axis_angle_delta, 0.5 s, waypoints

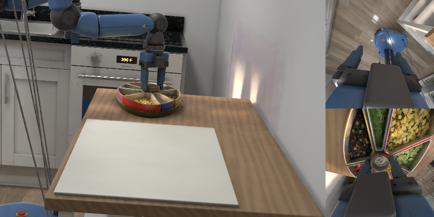R 462 -245 62, 0 0 -100, -99 -11 0, 55. L 300 235 155, 0 0 -100, 0 -100 0, 94. Base. Camera -347 -1961 505, 43 86 -27, 90 -43 8

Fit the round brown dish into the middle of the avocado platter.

right position: -0.1 0.0 -0.1; rotation: 0.31 -0.30 -0.90 0.7; gripper: 7.0
left position: 0.0 0.0 0.0
base: 0.0 0.0 0.0
